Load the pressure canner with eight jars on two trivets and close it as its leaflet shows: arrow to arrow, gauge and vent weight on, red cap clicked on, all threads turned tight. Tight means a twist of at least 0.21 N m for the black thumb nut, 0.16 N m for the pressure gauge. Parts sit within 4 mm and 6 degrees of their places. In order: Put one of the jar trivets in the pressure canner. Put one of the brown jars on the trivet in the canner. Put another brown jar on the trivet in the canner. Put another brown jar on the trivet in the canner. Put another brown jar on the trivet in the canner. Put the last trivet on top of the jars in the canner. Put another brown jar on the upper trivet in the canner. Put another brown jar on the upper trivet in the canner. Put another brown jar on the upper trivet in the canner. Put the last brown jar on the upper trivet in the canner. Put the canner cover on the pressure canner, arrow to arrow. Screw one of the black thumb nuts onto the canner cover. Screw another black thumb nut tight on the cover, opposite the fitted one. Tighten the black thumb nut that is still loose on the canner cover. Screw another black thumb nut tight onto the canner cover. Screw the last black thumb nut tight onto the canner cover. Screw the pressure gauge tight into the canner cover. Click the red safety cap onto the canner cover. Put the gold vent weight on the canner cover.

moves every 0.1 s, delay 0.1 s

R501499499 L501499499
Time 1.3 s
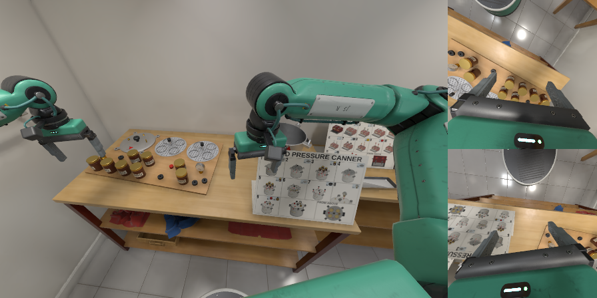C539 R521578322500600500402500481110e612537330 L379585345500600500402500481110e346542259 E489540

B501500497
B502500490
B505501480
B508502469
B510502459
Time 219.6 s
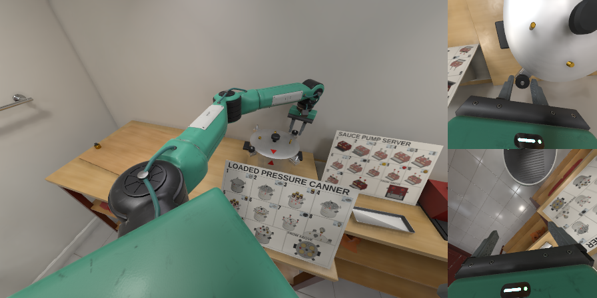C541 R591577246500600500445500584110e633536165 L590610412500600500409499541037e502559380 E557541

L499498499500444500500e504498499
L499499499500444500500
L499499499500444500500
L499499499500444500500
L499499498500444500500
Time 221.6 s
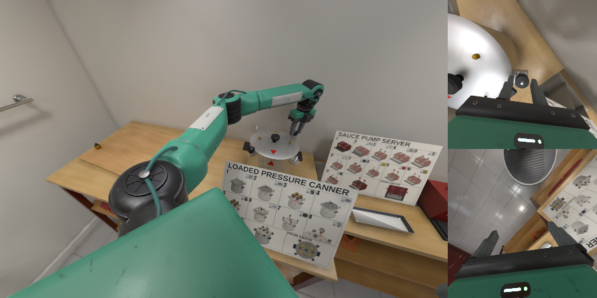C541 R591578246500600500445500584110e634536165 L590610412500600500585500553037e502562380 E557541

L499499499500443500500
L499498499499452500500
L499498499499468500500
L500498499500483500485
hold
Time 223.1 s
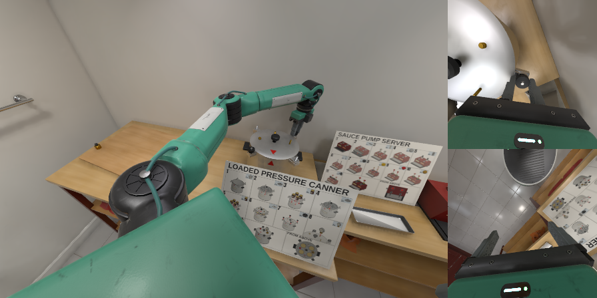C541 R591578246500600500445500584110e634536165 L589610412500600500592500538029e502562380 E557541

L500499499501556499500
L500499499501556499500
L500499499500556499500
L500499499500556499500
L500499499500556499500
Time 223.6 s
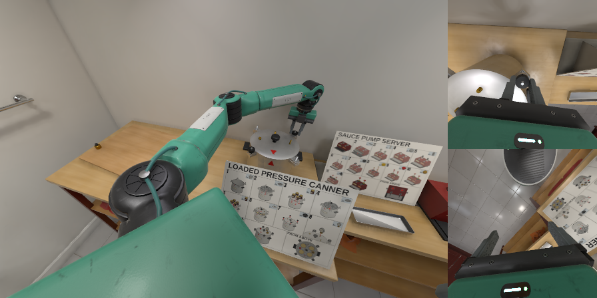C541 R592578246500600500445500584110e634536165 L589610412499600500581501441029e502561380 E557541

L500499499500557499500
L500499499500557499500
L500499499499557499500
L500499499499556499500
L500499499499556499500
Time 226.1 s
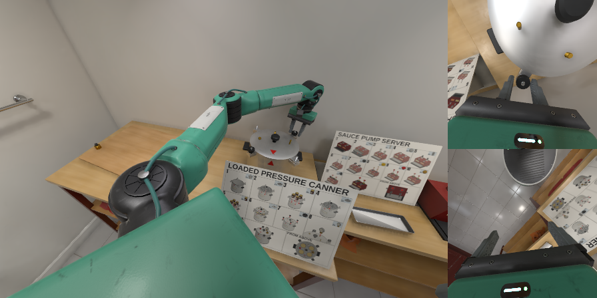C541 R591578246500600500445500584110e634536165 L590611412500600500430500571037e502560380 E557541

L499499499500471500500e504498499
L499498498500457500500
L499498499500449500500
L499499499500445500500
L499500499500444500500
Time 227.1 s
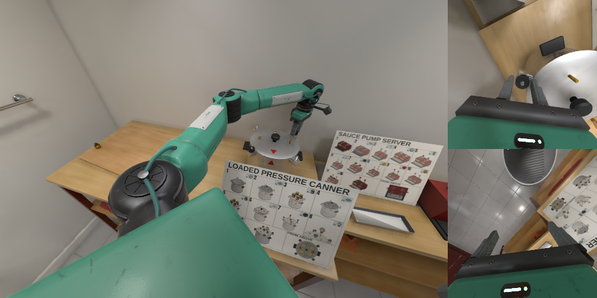C541 R591577246500600500445500584110e633536165 L589610412500600500447500415037e502560380 E557541

L499499499500443500500
L499499498500444500500
L499499498500444500500
L499498499500444500500e503497499
L500498499500444500500
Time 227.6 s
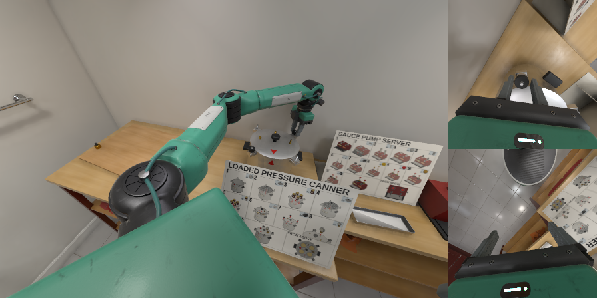C541 R591577246500600500445500584110e633536165 L589610412500600500537500407037e501560380 E557541

L500498499500444500500
L500499498500444500500
L499499499500444500500
L499499499500443500500
L499499499500443500500
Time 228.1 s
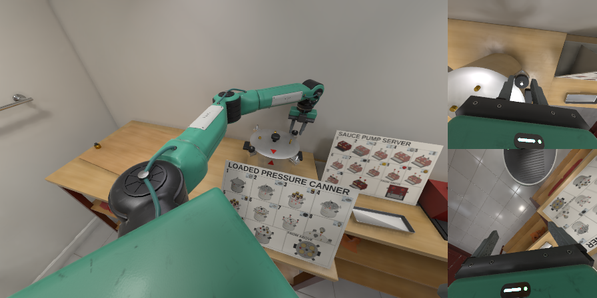C541 R591577246500600500445500584110e633535165 L590610412500600500599500484037e501560380 E557541

L499499499499443501500
L499499499499444501500
L500499499500444500500
L500499499500444500500
L499499499500447500500
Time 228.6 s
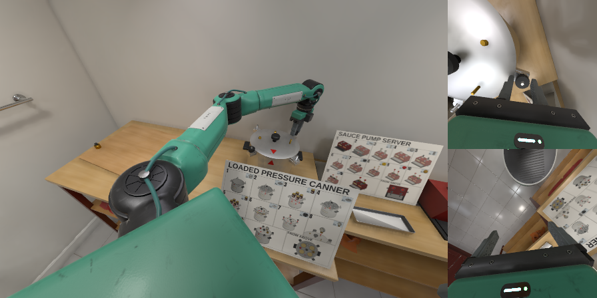C541 R591577246500600500445500584110e633535165 L590610412500600500564500577037e502561380 E557541

L499499499500460500500
L499499499500476500485
L499498499500489500500
L499498499500497500500
hold
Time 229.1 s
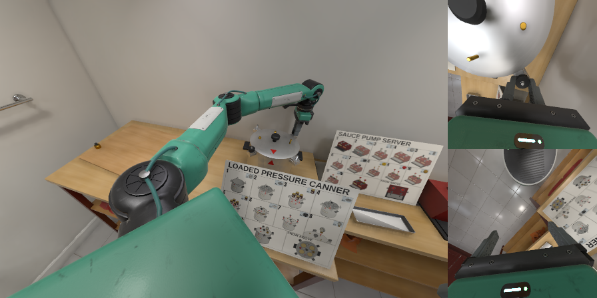C541 R591577246500600500445500584110e633535165 L590610412500600500518500598028e502561380 E557541

L499498499500502500494
L499499499500514500500
L499499499500529500500
L499499498500544500500
L499499498500553500500
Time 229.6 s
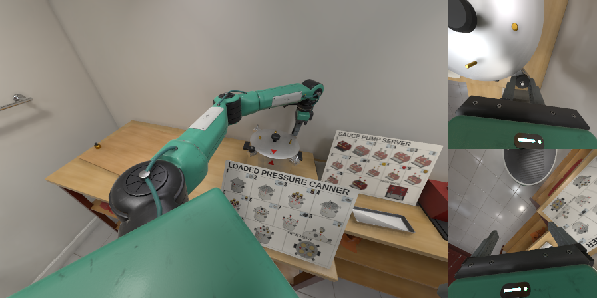C541 R591577246500600500445500584110e633535165 L590610412500600500545500589027e502561380 E557541

L499499499500557500500
L499499499500558499500
L499499499500558499500
L500499499500558499500
L500499499501559499500
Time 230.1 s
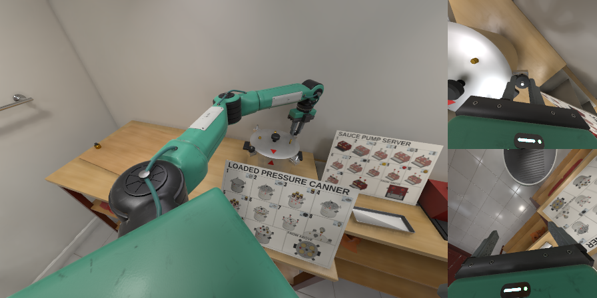C541 R591577246500600500445500584110e633535165 L589610412500600500600500506027e502561380 E557541

L500499499501559499500
L500499499500558499500
L500499499500558499500
L500499499500558499500
L500499499500558499500
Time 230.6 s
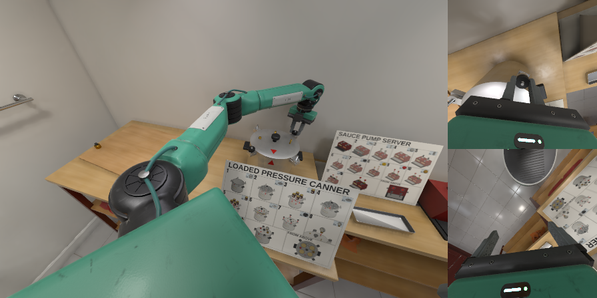C541 R592577246500600500445500584110e634536165 L589610412499600500553501415027e502560380 E557541

L500499499500558499500
L500499499499559499500
L500499499499558499500e503498499
L500499498499559499500
L500499498500558499500
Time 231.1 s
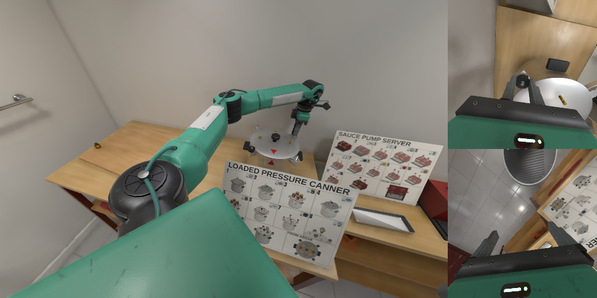C541 R592577246500600500445500584110e634536165 L589610412499600500452500413027e502560380 E557541

L500499498500559499500
L500499498500560499500
L499499499500560500500
L500499500500560500500
L500499499500557499500
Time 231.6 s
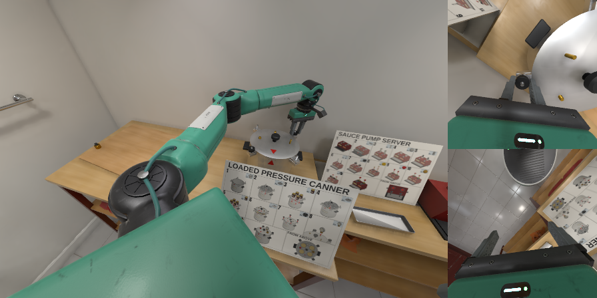C541 R591577246500600500445500584110e634536165 L589610412499600500400499499029e502559380 E557541

L500499499500542499500
L500499499501526500500
L500499499501513500491
hold
hold
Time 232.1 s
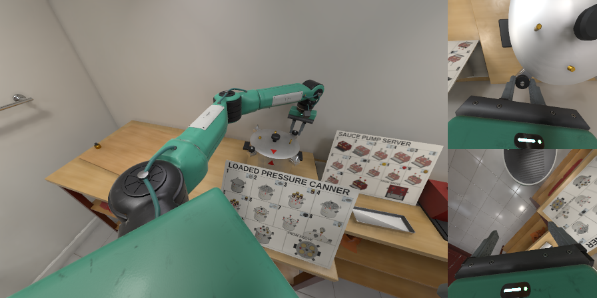C541 R592577246500600500445500584110e634536165 L590610412499600500414499550029e502559380 E557541

hold
hold
L500499499500516499500
L500499498500528499500
L500499498500521500500
L500499498500508500500
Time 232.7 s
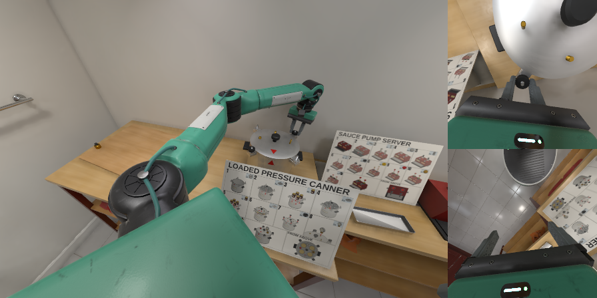C541 R592577246500600500445500584110e634536165 L590610412500600500429500571029e502559380 E557541

L500499499500502500500
L500499499500501500504
hold
L500499498500499500516
hold
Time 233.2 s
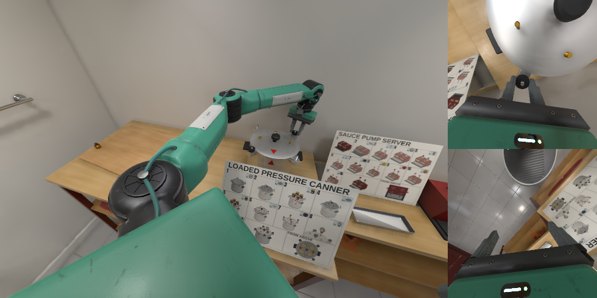C541 R592577246500600500445500584110e634536165 L590610412500600500431500572044e502559380 E557541

L499498499
L498495499500495499500
L498491499500488499500
L498485499500477500500
L498479498500466501500
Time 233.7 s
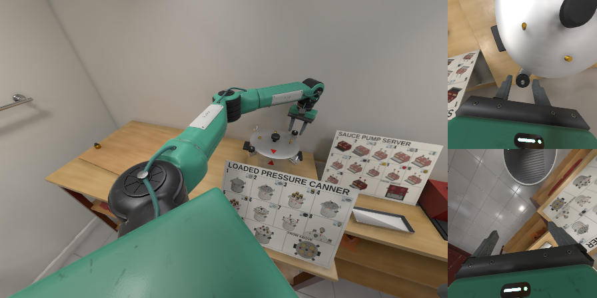C541 R591577246500600500445500584110e634536165 L589607412500600500419500558044e502558380 E557541

L493475495500457500500
L486474492500451500500e489487504
L478481489500448500500e479491506
L474488486500447500500
L471496485499448501500
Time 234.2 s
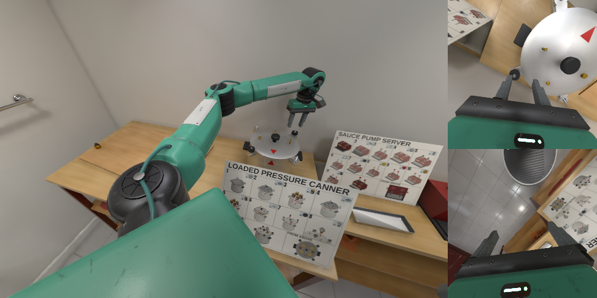C541 R591577246500600500445500584110e634535165 L582597408500600501403500474044e492554383 E557541

L472497485499448501500
L471499484500448500500
L472499484500448500500
L471499484499448500500
L472499484499448500500
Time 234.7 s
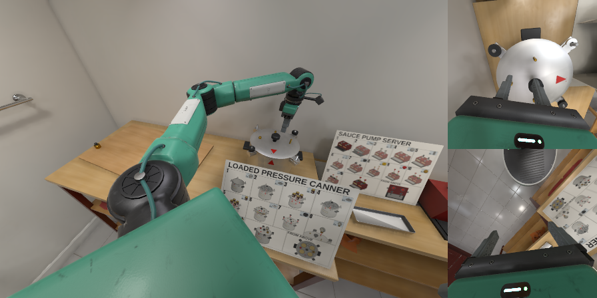C541 R592577246500600500445500584110e634535165 L567596400500600500465500406044e476555386 E557541

L472499484499447501500
L472499484500447501500e474499500
L471499484500448501500e473497499
L471498484500448500500
L471499484499448500500
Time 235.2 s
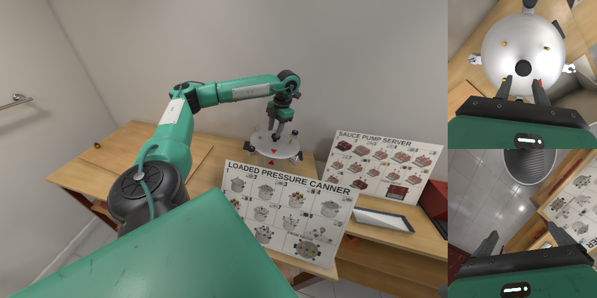C541 R592576246500600500445500584110e634535165 L551596391500600500564500423044e460554385 E557541

L472498485499448500500
L472499485500448501500
L472499484500448501500
L472501484500448501500e475498495
L473504485499448500500
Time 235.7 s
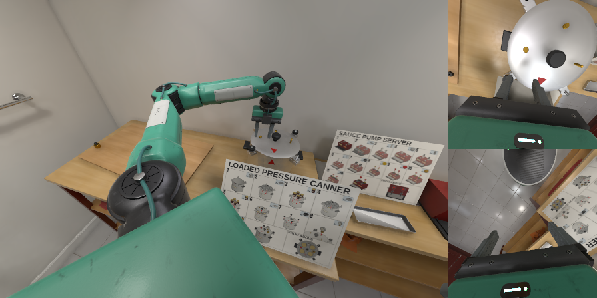C541 R592576246500600500445500584110e634535165 L538597384500600501600500499044e446556383 E557541

L478512487499448500500
L483521490499448501500
L491523494500453501500
L497522497500460500500
L499515498500472500500
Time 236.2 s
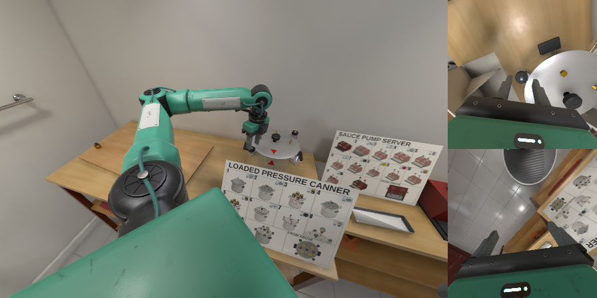C541 R592577246500600500445500584110e634536165 L531607380500600500565500576044e438558381 E557541

L499509498500482500500
L499503499500492500500
L500500499500497500500
hold
hold
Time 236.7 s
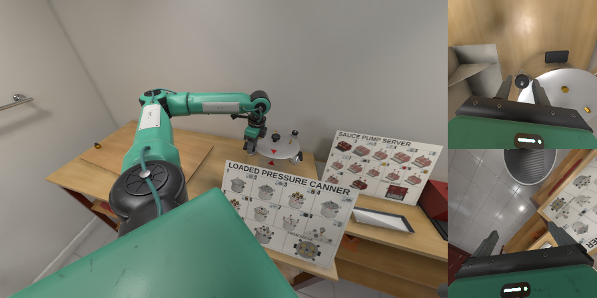C541 R592577246500600500445500584110e634536165 L531610380500600500551500586044e438559381 E557541

L499499498
L499499498500501500478
hold
L499498499500500500500
hold
L499498499500502500500
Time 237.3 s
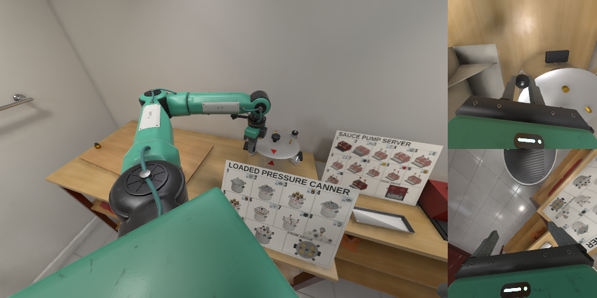C541 R592577246500600500445500584110e634536165 L530610380500600500552500585028e438559381 E557541

L499498499500514500494
L500498499500529500500
L500499498500544500500
L500499498500553499500e501498501
L500499498500557499500
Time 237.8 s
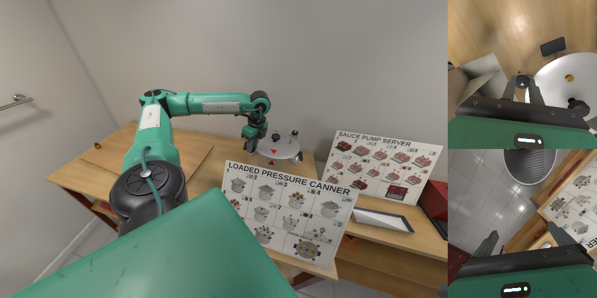C541 R592577246500600500445500584110e634536165 L530610380500600500586500551027e438559381 E557541

L500499498500557499500
L500499498500558499500
L500499498500558499500
L500499498500558499500e500498501
L499499498500559499500
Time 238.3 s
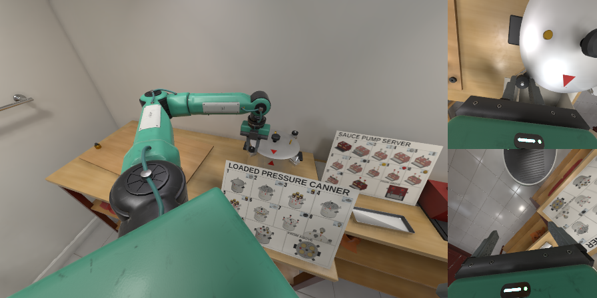C541 R592577246500600500445500584110e634536165 L530610380499600500587501451027e438559381 E557541

L499499498500559499500
L499499498500558499500
L499499498499558499500
L499499498499559499500
L499499498499558499500
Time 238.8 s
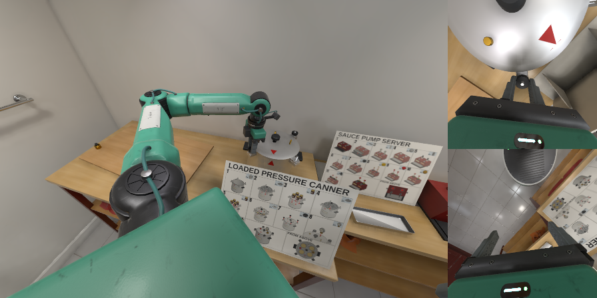C541 R592578246500600500445500584110e634536165 L530611380499600500499500400027e438560381 E557541

L499499498499558499500e501498501
L499499498500559500500
L499499498500559500500
L499499498500559500500
L499499498500558500500
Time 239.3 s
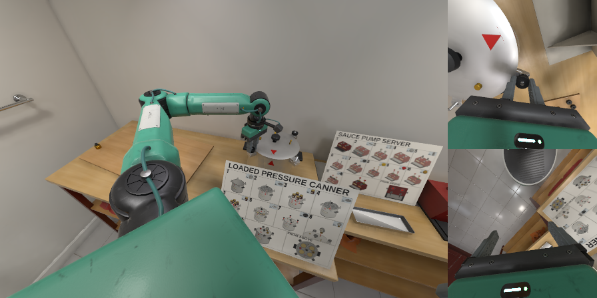C541 R592578246500600500445500584110e634536165 L530611380500600500412500452027e437559380 E557541

L499499498500560500500
L499499498500560500500e502498502
L499499499500560500500
L500499499500557500492
L500499499500542500500
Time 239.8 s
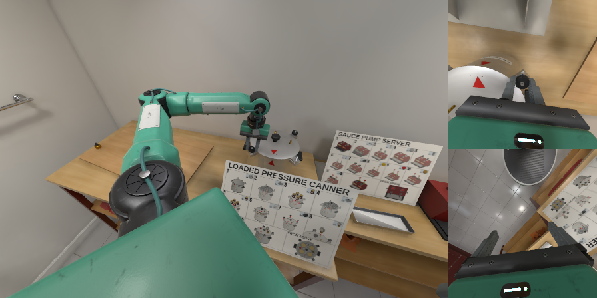C541 R592577246500600500445500584110e634536165 L530610380500600500415500553029e438559381 E557541

L500499499500526499500
L500499499500513499500
hold
hold
hold
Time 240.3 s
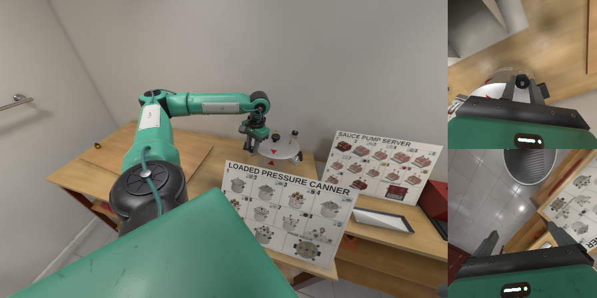C541 R592577246500600500445500584110e634536165 L530610380500600500437500578029e437559381 E557541

hold
L499499498500515500500
L499499498500527500500
L500499499500521500500
L500499499
hold
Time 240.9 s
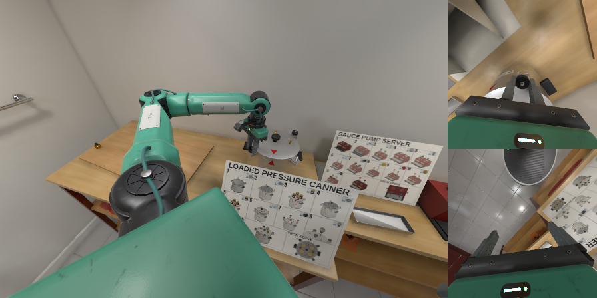C541 R592577246500600500445500584110e634536165 L530610380500600499459500591028e438559381 E557541

L500499499501500500500
hold
hold
L500499499500500500517
hold
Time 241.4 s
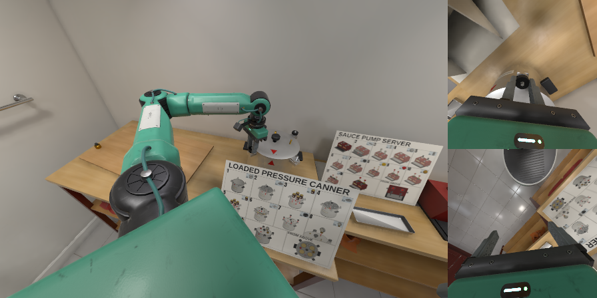C541 R592577246500600500445500584110e634536165 L530610380500600500460500592027e438559381 E557541

hold
hold
L499497498
L499493498500499500500
L499486499500498500500
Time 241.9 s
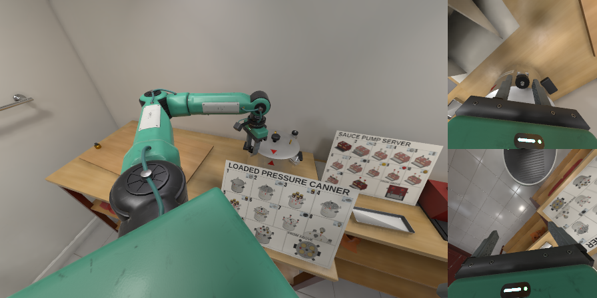C541 R592577246500600500445500584110e634536165 L530609380500600500459500591044e438559381 E557541

L500474499500497500500
Re500501501 L497465499501495500500e502491501
L483468496501486500500
L466478494500476500504
L453493493500469500500
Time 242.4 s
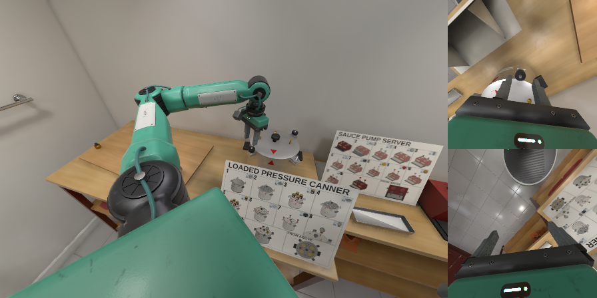C541 R592577246500600500445500584110e633536165 L523596379500600500441500581048e431556378 E557541

L447505492500466500500
L446511491500465500500
L447512491499465501500
L448513492499465501500e453502465
L448514492500464500500e454503461
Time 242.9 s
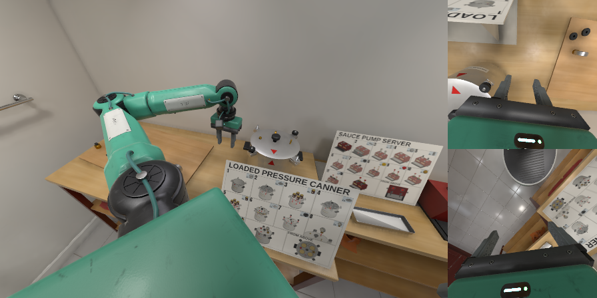C541 R592577246500600500445500584110e634536165 L496601375500600500404500529048e404557362 E557541

L449515492500465500500e456502457
L449517491500465500500e459500454
L449520492500465501500e463499452
L450521492500465501500e466498450
L453523492500465500500e472498451
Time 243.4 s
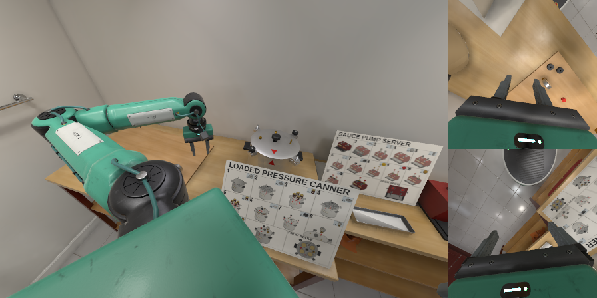C541 R592577247500600500445500584110e634536165 L466613371500600500409500459048e383557336 E557541

L453524493500465500500e476498451
L453526493500465500500e480499452
L453527493500465500500e483500453
L454527493500464500500e486502455
L454527493501464500500e489503457
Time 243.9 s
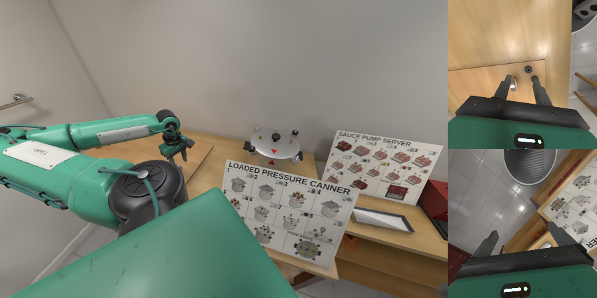C541 R592577247500600500445500584110e634536165 L444626368500600499447500415048e373557310 E557541

L457530493501465501500
L463533494500466500500e496490477
L478536496500469500500e501479501
L491537498500473500500e504480517
L499529499500481500500e504489519
